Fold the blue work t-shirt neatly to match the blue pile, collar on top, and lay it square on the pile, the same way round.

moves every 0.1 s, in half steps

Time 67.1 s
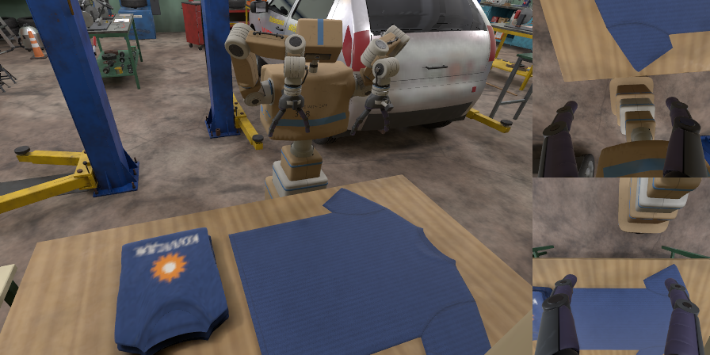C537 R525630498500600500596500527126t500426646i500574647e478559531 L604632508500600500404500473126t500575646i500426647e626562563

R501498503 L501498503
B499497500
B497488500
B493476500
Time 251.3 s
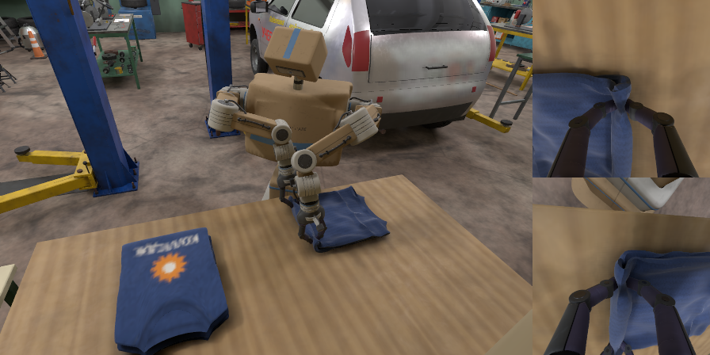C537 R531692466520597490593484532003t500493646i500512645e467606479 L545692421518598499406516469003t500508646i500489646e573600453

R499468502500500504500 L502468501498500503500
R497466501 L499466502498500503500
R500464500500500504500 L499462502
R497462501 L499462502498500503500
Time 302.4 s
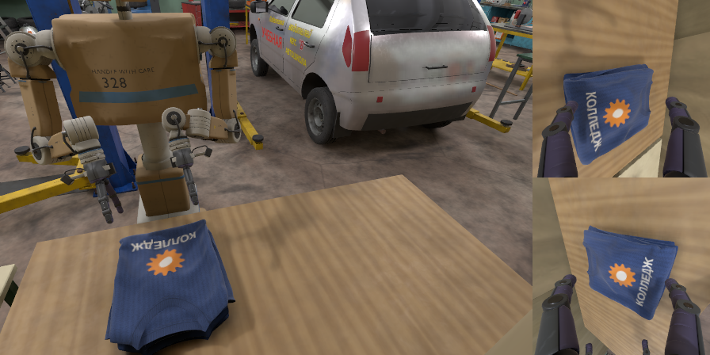C537 R400642395532585457471552581126t500425646i500574646e333626452 L451643413526581447527441424126t500574646i500427646e465626489

R501454459508500502500e560484482 L518458466502500501500
R503456460507500504500e556480475 L518458469502500501500
R502458464507500504500e552478475 L517460471503500499500
R501460466505500503500e547476475 L516464472504500500500
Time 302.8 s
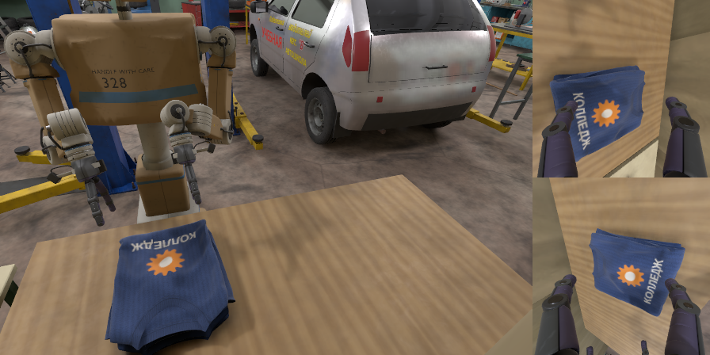C537 R400634386530588462470546583126t500425646i500574646e345622447 L455635405525582449528444422126t500574646i500427646e460623482

R501464470506502501500e539476477 L512468475e505482468
R501470475e531476474 L512470479502500501500e514484471
R500474479503500502500 L510474483
R500484488
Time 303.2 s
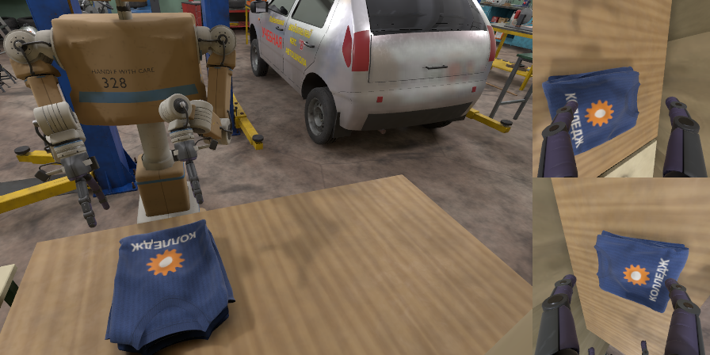C537 R401628381529589466470543585126t500425646i500574646e351618443 L457630400524584451528446421126t500574646i500427646e460620477

L501492498
hold
hold
R498496499t500505500i500494500 L503496499t500495500i500505500
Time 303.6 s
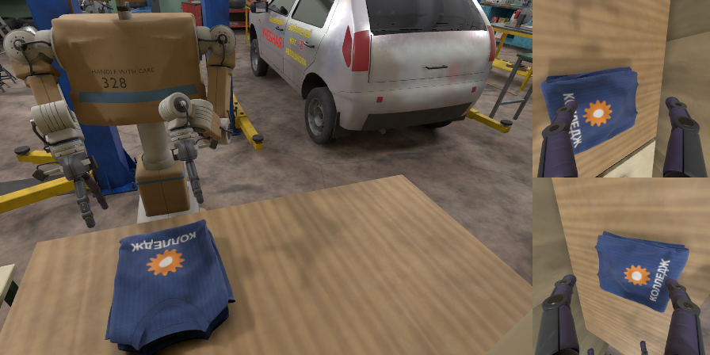C537 R401627380529589466469542585126t500425646i500574646e352617442 L457629400524584451528445421126t500574646i500427646e460620476

R500496496497502501500 L506496497498500499500
R500496493496502500500t500505500i500495500 L507496495497500498500i500505500
R501496491494500499500t500504500i500495500 L509496493t500497500i500505500
R499496490494500499500t500504500i500495500e507500504 L509496493496500500500t500497500i500505500
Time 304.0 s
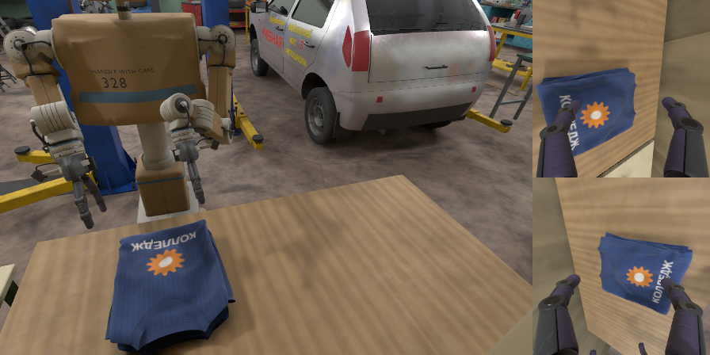C537 R401627378529589463470545584118t500432646i500566647e351617442 L459629398525583450528444422119t500569647i500433647e462619476

R499496490494500499500t500503500i500495500 L510494492496500500500t500497500i500505500
R500496488494500499500t500503500i500496500 L512494491496500500500t500497500i500504500
R501496487494500499500t500503500i500495500 L513494489496500500500t500497500i500504500
R499496486494502499500t500503500 L513496489494500499500t500497500i500504500
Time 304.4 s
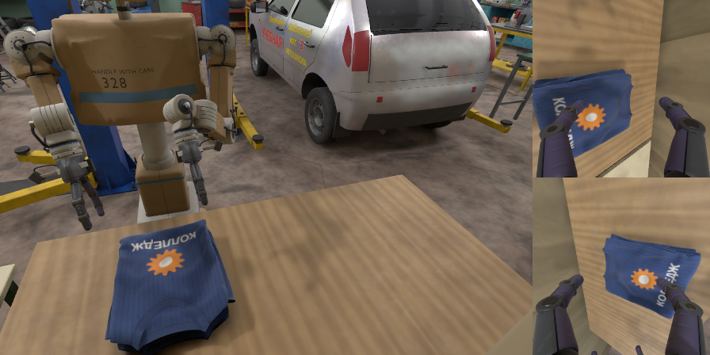C537 R401627375529587460470548583107t500436646i500560647e352617442 L461628396525581447528442424109t500564647i500439647e464619475

R497494485492502498500t500503500i500495500e502500501 L514496488494502499500t500497500i500504500
R498496483491502499500t500503500i500495500e502500501 L514496488494502499500t500497499i500505500
R501496482491502499500t500503500i500495500 L515494486494500499500t500497499i500505500
R499496481491500499500t500503500i500495500 L515494486494500499500t500497500i500505500
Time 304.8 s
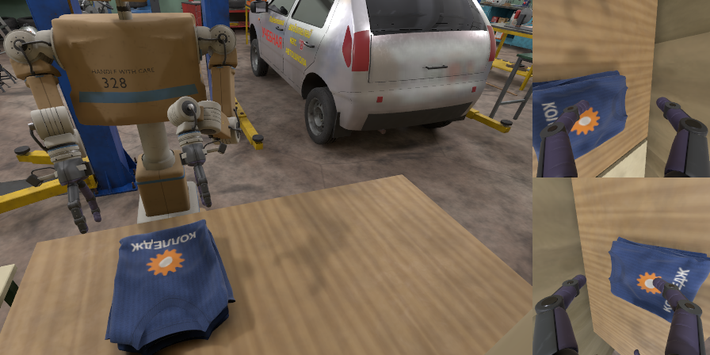C537 R401627372529585456472552581099t500440646i500555647e351617442 L464628393526579444527439426100t500561646i500444647e468618475

R499496481490500497500t500504500i500495500 L516496484492500498500t500496500i500505500
R499498478490502497500t500504500i500495500 L516498484492502498500t500496500i500505500
R500498479491502499500t500504500i500495500 L518496485492502498500t500496500i500505500
R500496477489502498500t500504500i500495500 L517496482494502499500t500496500i500505500
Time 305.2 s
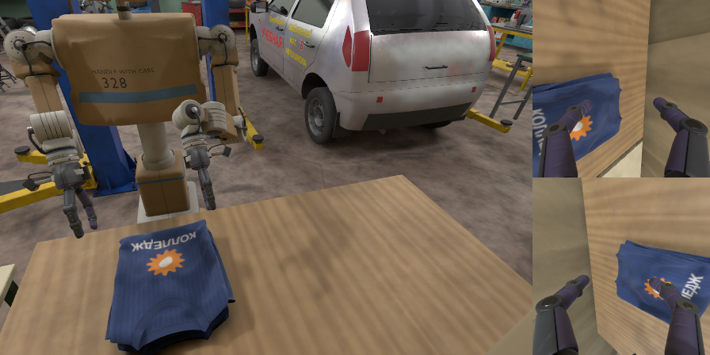C537 R401626366530581450473558577087t500445646i500549647e350617441 L468627389527575440525434429088t500555646i500450647e474617474

R500496477489500498500t500504500i500495500 L517496482493500500500t500496500i500505500
R500496477489500498500t500504500i500495500 L517496480491500499500t500496500i500505500
R500498477489502498500t500504500i500495500 L518496481492500498500t500496500i500505500
R501498475489502498500t500504500i500495500 L518498481492502498500t500496500i500505500
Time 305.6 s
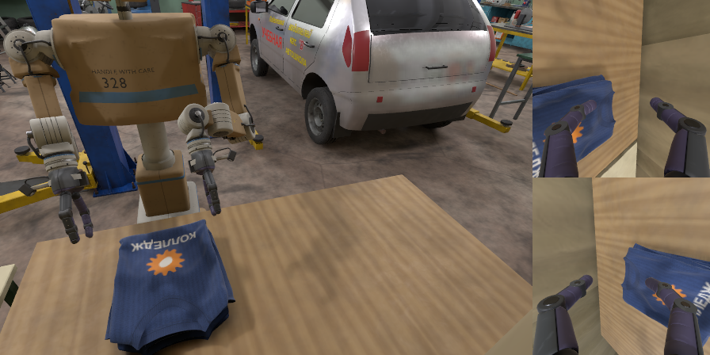C537 R401626361530577444474563573076t500450646i500543647e347617439 L472627384527572436524431432078t500550646i500456647e481614473

R499498474489502498500t500504500i500495500 L518498481491502499500t500496500i500505500
R501498475489500498500t500504500i500495500e483492481 L518498481491502499500t500496500i500505500
R501498475490502497500t500504500i500495500 L518498481494502499500t500496500i500505500
R501500475490502497500t500504500i500495500 L518500481494502499500t500496500i500505500
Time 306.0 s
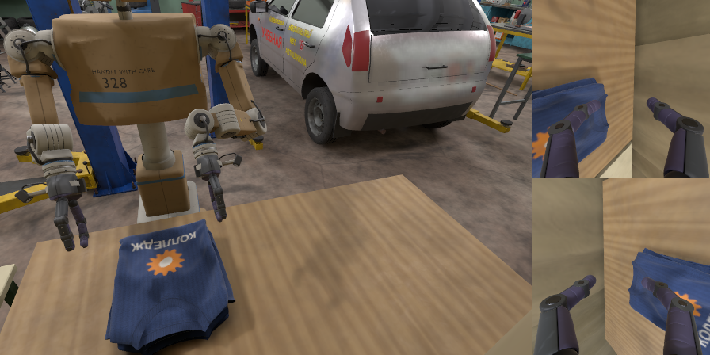C537 R402626355530573438476569569066t500455646i500537647e344616436 L476627379528568432523427436067t500545646i500462647e490610472

R501502475490502497500t500504500i500495500 L517500480494502499500t500495500i500505500
R501504475489502498500t500505500i500495500 L517500480492500498500t500495500i500505500
R501504475489502498500t500505500i500495500 L517502480492502498500t500495500i500505500
R500504472489502498500t500505500i500495500 L517504480493502500500t500495500i500505500
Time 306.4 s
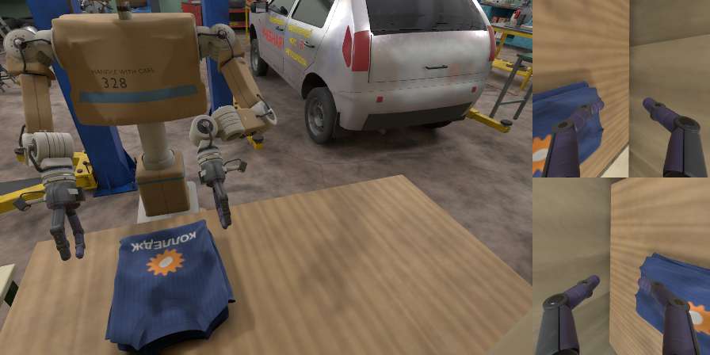C537 R402627349529568433477574564054t500461646i500532647e340614432 L480628374528564429521423439056t500539646i500467647e497604471

R499506474492502498500t500505500i500495500 L517504480493502500500t500495500i500505500
R501506475492502498500t500505500i500495500 L514506480494500499500t500495500i500505500
R502506478492502498500t500505500i500495500 L515506483494502499500t500495500i500505500
R500506477491502499500t500505500i500495500 L513506482494502499500t500495500i500505500
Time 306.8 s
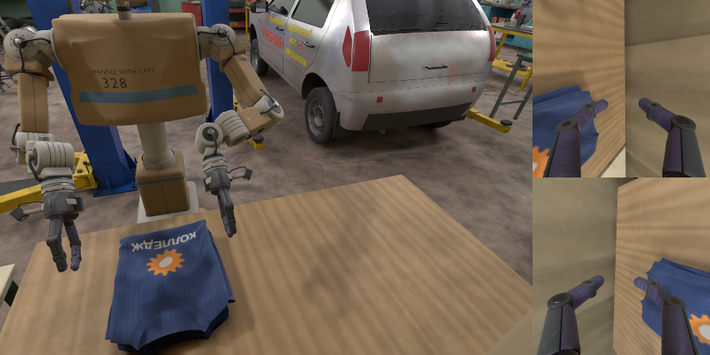C537 R403629343529564429479577560042t500467646i500526647e338612430 L483630370528561426520421443044t500533646i500473647e502600470

R499506478491502499500t500505500i500495500 L515504483494502499500t500495500i500505500
R500508479492500498500t500506500i500495500 L512504484494502499500t500495500i500505500
R500508479492500498500t500506500i500495500 L512506484494500499500t500495500i500505500
R499506481492502498500t500506500i500495500 L511506485494500499500t500495500i500505500
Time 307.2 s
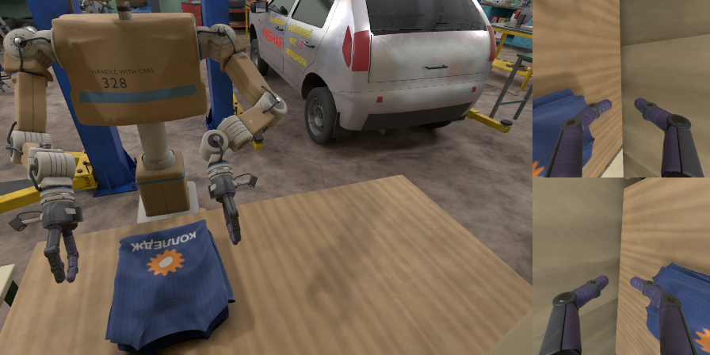C537 R403631338529559425480581556029t500474646i500520647e337611428 L486632366528558423519418446031t500527646i500479647e504596469

R499506481494502499500t500506500i500495500 L511506485t500495500i500505500
R500506484494502499500t500506500i500495500 L510504487496502500500t500495500i500505500
R501504487494502499500t500506500i500495500 L507504488496502500500t500495500i500505500
R500504488494500499500t500506500i500495500 L508502491496500500500t500495500i500505500
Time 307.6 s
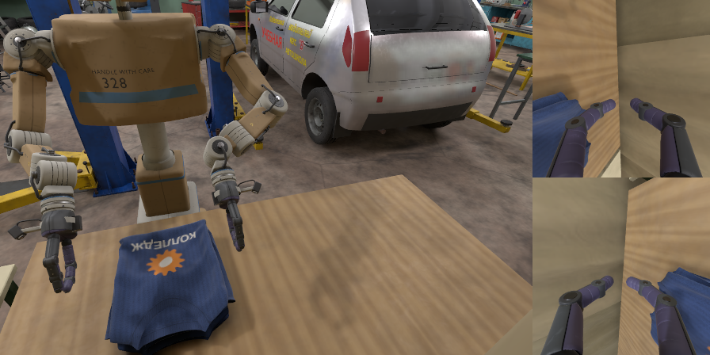C537 R403633333528556422482583553016t500482646i500514647e337609426 L488634362528555421519417448019t500520646i500485647e504595468

R500502488496500500500t500506500i500495500 L505502491497500498500t500495500i500505500
R500504488496500500500t500506500i500495500 L505502491497500498500t500495500i500505500
R501502491496502500500t500506500i500495500 L504502493t500495500i500505500
R498500496t500506500i500494500 Lt500495500i500506500
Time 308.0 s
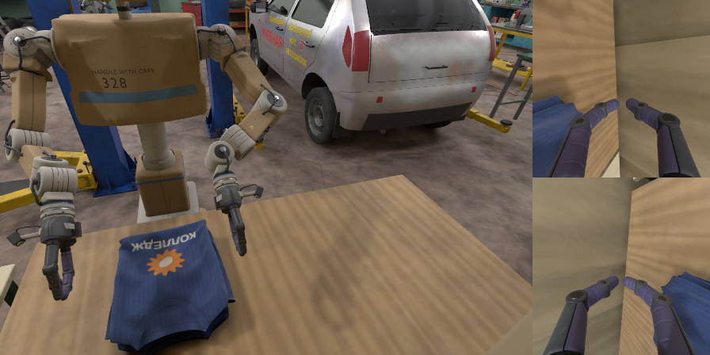C537 R403634330528553420482585550003t500489646i500509647e338608425 L490635360528553420518415450007t500514646i500490647e504595467

Rt500506500 Lt500495500i500506500
Rt500504498i500494497 L499496502498500499500t500495500
Rt500513493i500480490 Lt500495500
Rt500508496i500487494 Lt500495500
